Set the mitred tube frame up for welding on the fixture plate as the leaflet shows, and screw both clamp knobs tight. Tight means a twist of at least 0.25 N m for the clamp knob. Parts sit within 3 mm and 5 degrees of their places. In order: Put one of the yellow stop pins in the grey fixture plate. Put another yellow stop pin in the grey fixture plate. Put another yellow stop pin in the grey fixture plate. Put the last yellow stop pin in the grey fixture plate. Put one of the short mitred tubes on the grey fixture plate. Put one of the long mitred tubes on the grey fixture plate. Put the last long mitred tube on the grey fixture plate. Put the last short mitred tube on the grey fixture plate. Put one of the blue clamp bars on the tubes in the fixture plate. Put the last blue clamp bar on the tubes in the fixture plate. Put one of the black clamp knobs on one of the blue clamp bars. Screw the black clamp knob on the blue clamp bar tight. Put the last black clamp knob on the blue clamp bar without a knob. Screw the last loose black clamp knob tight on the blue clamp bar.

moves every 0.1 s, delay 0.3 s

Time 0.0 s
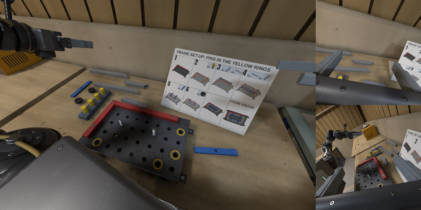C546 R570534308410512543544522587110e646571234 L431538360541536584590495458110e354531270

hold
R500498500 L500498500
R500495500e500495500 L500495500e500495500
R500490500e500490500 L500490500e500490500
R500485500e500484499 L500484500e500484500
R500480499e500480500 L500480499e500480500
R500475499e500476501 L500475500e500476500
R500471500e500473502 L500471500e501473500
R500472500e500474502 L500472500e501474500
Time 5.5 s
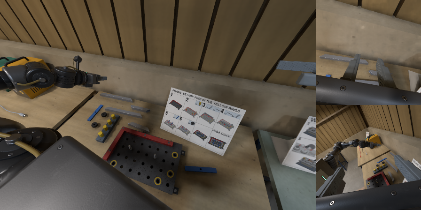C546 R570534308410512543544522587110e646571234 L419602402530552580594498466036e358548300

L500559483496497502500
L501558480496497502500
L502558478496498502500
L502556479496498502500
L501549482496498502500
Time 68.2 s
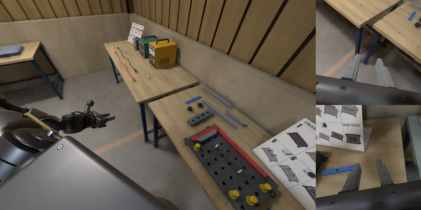C546 R656638196558561554568500427034e645544162 L431639361539561569587500451034e363549311

R501501500 B567497446
B569496444
B572496443
B570496445
B566497450
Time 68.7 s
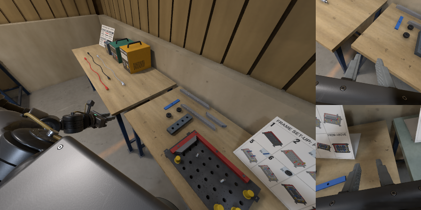C546 R655638195558561554568500427034e645544161 L432639361539562568587500451034e363549310

B562497452
B554498457
B546498464
B536499472
B526499480
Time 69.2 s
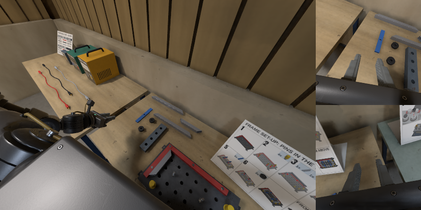C546 R655638195558562554568500427034e644544160 L431639361539562568587500451034e362549309

R499499499 L498499498 B514499489
R499499499 L497499497
hold
L498499498
hold
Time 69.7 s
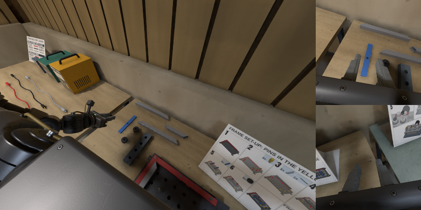C546 R655639195557562554569500427034e644544160 L431639361539562568587500451034e362548309

hold
hold
hold
hold
hold
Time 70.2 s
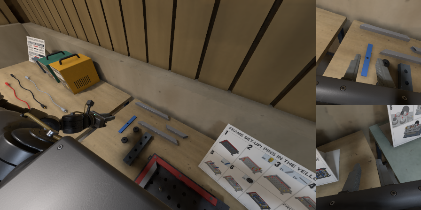C546 R655638196558562554568500427034e644544161 L431639361539562568587500451034e362548310

hold
R500500501
R500500500 L501501501500499500513 B500500500
L504501503500497500500
L509503509500494500500
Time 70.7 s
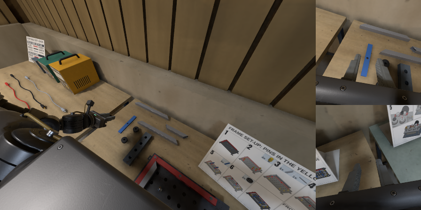C546 R656638196558561554568500427034e644544161 L431639361539562568587500451034e362548310

L516506516500489499500
L522510522500485499500
L526512526500482499500
L527512528500481499500
L527512526500480499500
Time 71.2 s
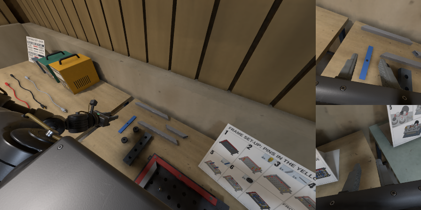C546 R656638196558561554568500427034e645544161 L434640365534561571591500458047e364554313

L527511525501480499500
L527511525500480500500
L528511525500480500500
L527510526500480500500
L527511525500480499500
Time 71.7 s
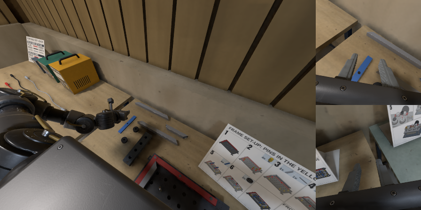C546 R656638196558561554568500427034e645544161 L448646377510561579599497489047e375579324

L525511525500480500500
L526508526500480500500
L527508525499480500500
L527508525499480500500
L526508524499480500500
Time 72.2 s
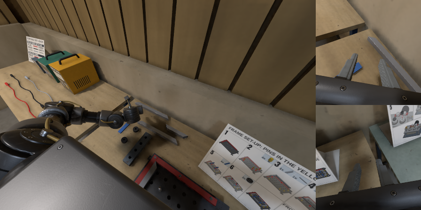C546 R656638196558561554568500427034e645544161 L462652391481561577596497526047e402603334

L526507524499480500500
L526507523498480500500
L525509522498481500500
L525513520498482500500
L520518516499485501500
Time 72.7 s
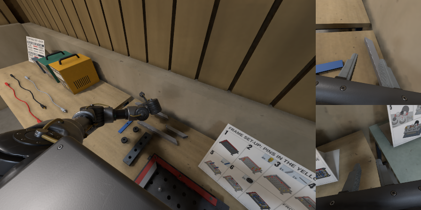C546 R655638196558561554568500427034e644544161 L474656402458562566584498555047e426612338

L512522509499491500500
L504521503
L499512501
hold
hold
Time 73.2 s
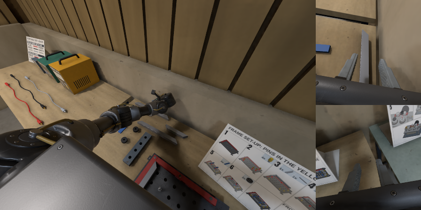C546 R655639196558562554568500427034e644544161 L484664411441564550565500576047e457614338

hold
hold
hold
L500510499
L500520498500500501500
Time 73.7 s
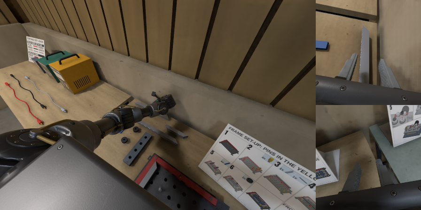C546 R655638196558561554568500427034e644544161 L484666411442564550565500576047e458615338

L501526498
L501525499
L501522499
L500519499
L499511500
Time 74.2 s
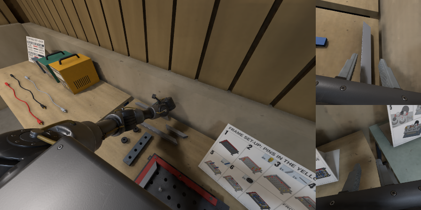C546 R655638196558561554568500427034e644544161 L485674411441563550565501576047e462617335

hold
L500500500
hold
hold
L500500500500500500460
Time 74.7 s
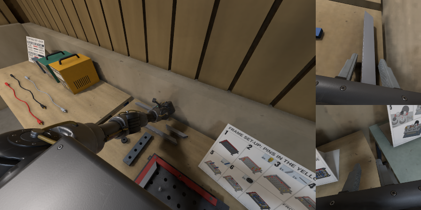C546 R655638196558561554568500427034e644544161 L485680411441563550565501576047e466618333

L500500500500500500460
L500500500500500500460
L500499500500500500461
L500500500
hold
hold
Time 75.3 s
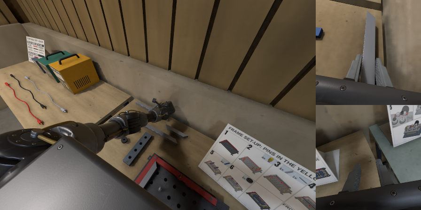C546 R655638196558561554568500427034e644544161 L485680411441563550565501576025e465618333

hold
L500485501
L499470500
L497454499501502499500
L492451494501505500500
L483460488502511500500
L474475481502516500500
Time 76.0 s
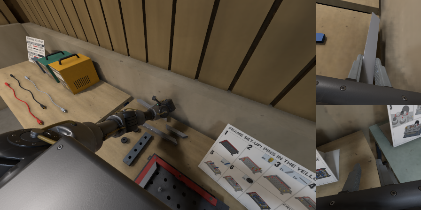C546 R655638196558562554568500427034e644544161 L484670410442564551566500575025e458616336

L469486477502520501500
L470487477502521501500
L471487477502521500500e435482495
L472487476502520500500
L472487476502520500500
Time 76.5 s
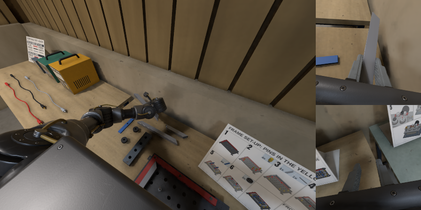C546 R656638196558561554569500427034e645544161 L475658403456562565582498557025e432613338

L472486475501521501500
L471485475501521501500
L471484475500521500500
L471483476500521500500e446460477
L471483474500521501500e449453475
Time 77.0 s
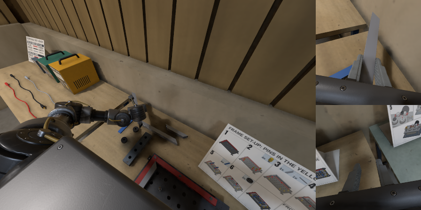C546 R655638196558561554569500427034e644544161 L461652391482560578597497525025e401602334

L470481476500521501500
L471482473499521501500
L470480472499521501500
L470479470498521502500
L472478469498520502500
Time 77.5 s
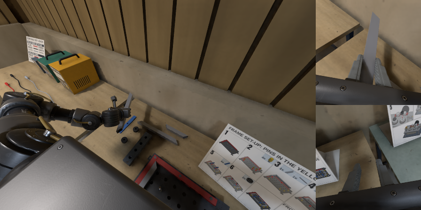C546 R656638196558561554568500427034e645544161 L447644379510560579599498489025e376581324

L475477469498518502500
L481481474499514501500
L487486482499510501500
L493492491
hold
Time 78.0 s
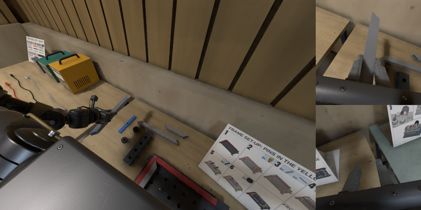C546 R656638196558561554568500427034e645544161 L433633363535563569589500455025e363544310

hold
hold
hold
B498500497
B492500487
B484500472
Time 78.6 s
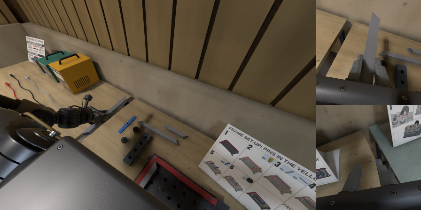C546 R656638196558561554568500427034e645544161 L431631361538564567587500451025e363539308

R499500497 L500498498 B475501456
R499500495 L501497497 B467502443
R499500495 B461502433
B457503428
B455503423
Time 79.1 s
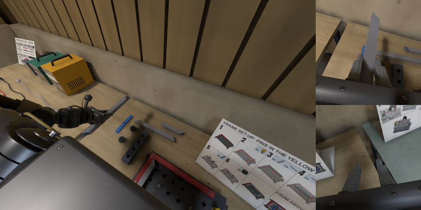C546 R655638195558562554568499427034e644544160 L431632360537564567587500451025e362539307

R499499500 B454504421
B456503426
L500499500 B459503432
B465502442
L500500501 B472502453
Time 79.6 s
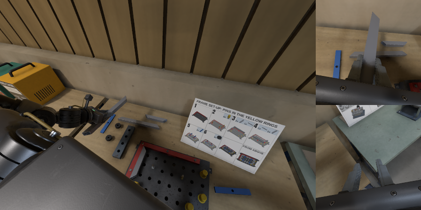C546 R655638195558561554569500427034e644544161 L432631361537564567587500451025e362540308

R501500503 B480501467
R501500504 L499501502 B488501481
hold
R501500503 L499500500
hold
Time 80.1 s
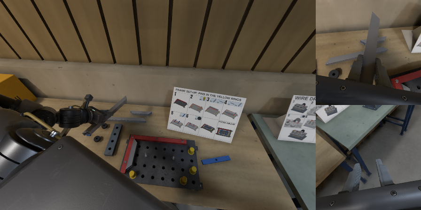C546 R656638195558561554569500427034e645544162 L432631361538564567587500451025e363540309

hold
L500498499
hold
hold
hold
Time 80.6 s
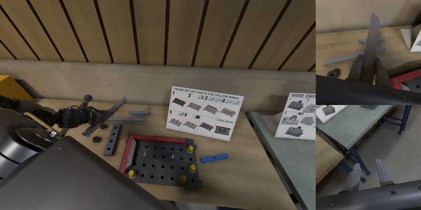C546 R656638196558561554569500427034e644544161 L431632361537564567587500451025e362539308

L511501496500504500500
L522504491500509500500
L535506486500514500500
L542508483500517500500
L546508482500519499500
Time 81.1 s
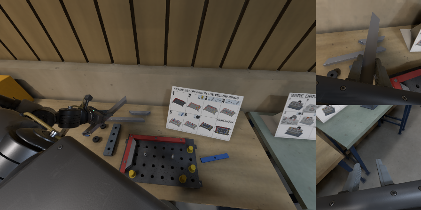C546 R656638196558561554568500427034e645544161 L434632360540564566585500448025e363541309

L547509481500519499500
L546508481500519500500
L546508481500519500500
L545508481500519499500
L545508481500519499500
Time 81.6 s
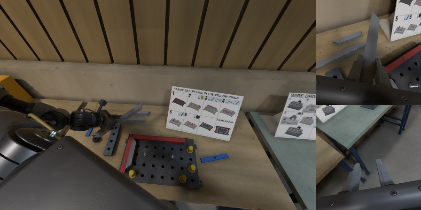C546 R656638196558561554568500427034e644544161 L455637352557564551566500425025e364554314

L544508481500519500500
L545508480500519500500
L545508480500519500500
L544508480500519499500
L543509481500519499500
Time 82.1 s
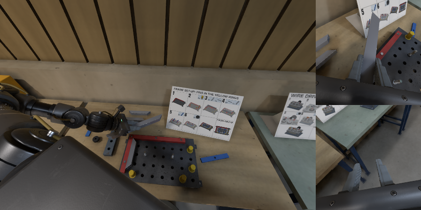C546 R656638196558561554568500427034e645544161 L475641343570564532541500409025e369568319

L543512481500519500500e534531522
L542517481500518500500e538531521
L538521483500516500500
L526523488500511500500
L513520494500506500500
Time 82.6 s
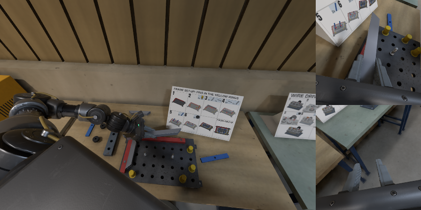C546 R656638196558561554568500427034e645544161 L497646334577564507509500400025e383586329

L503513497
hold
hold
hold
L500499500
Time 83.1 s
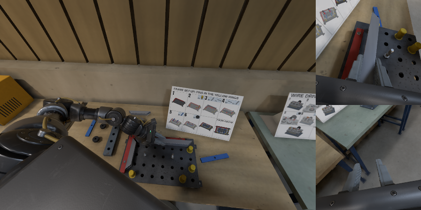C546 R656638196558561554568500427034e644544161 L509656329577564494492500400025e394597333

L500500500
L501502500499500500500
L501505500
L501510500
L500514500
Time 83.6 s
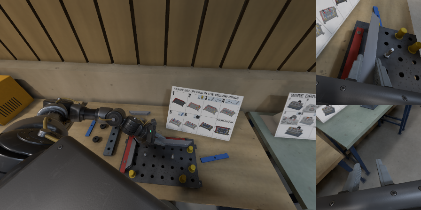C546 R655638196558561554568500427034e644544161 L509656329577564494492500400025e395597333

L499516499
L499516499
L499515499
L500512500
hold
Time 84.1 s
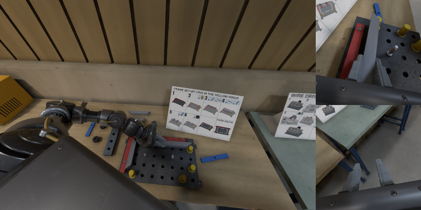C546 R655638196558561554568500427034e644544161 L509662329577564493492499400025e396599332

hold
L499499500
hold
hold
hold
L500500500500500500515
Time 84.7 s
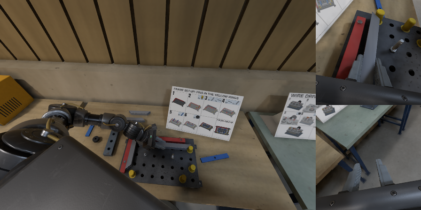C546 R656638196558561554568500427034e644544161 L509667329577564493492499400025e396602331

L500500500500500500504
hold
hold
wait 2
L499495500
L499487499
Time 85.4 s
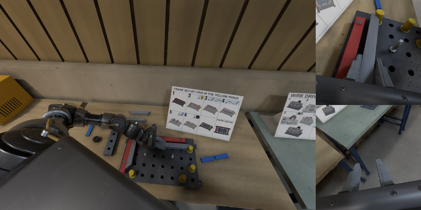C546 R655638196558561554568500427034e644544161 L509667329577564493492499400029e396602331

L500485500
L500491500
hold
L500500500
L500500500500500500492
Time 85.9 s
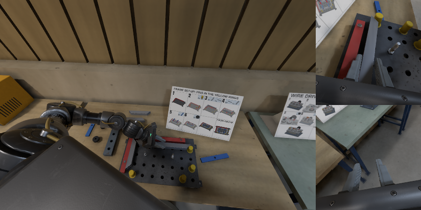C546 R656638196558561554568500427034e644544161 L509663329577564493492499400029e396600332

hold
hold
hold
hold
L498500502500500500495
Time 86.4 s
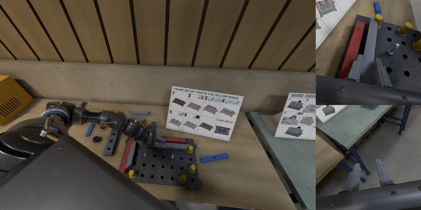C546 R656638196558561554568500427034e644544161 L509662329577564493492499400025e396600332

L495500505
L493500507
L492500508
L493500508
L493500507
hold
L498500502
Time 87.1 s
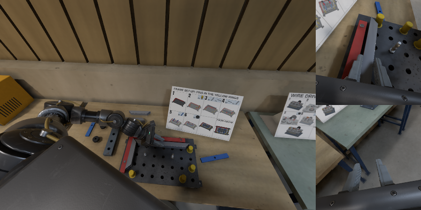C546 R655638196558561554568500427034e644544161 L507662331577564493492499400025e394598332

hold
hold
L499500501
L498500501
hold
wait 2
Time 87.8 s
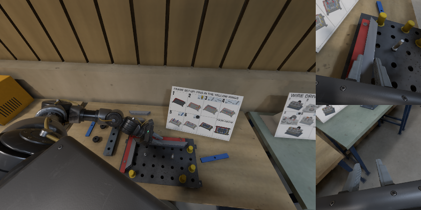C546 R655638196558561554568500427034e644544161 L505662333577564493492499400025e393597331

L499500501500500500515
L499500501500500500509
hold
hold
hold
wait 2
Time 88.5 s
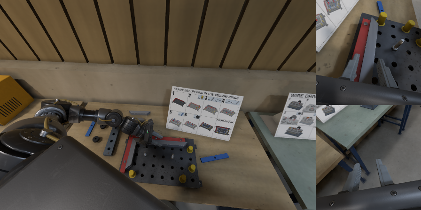C546 R656638196558561554568500427034e644544161 L505662333577564493492499400034e393597331

hold
L500486500
L498472501
L491462507
L481464514500499500506
L470478525500499499500
L461495531
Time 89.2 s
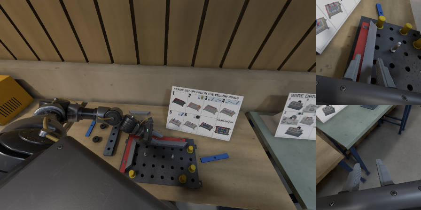C546 R656638196558561554568500427034e644544161 L505657333577564493492499400034e392594332

L456506535500499499500
L455508536
L455509536500499499500
L455508536
L456508535
